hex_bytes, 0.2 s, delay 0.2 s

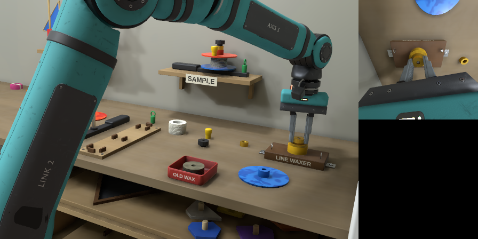R 321 310 946, 0 100 0, -97 0 26, 25. Camera 370, 1 28 96, 100 -4 0

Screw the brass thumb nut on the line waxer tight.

7FD808801800802D12FD4
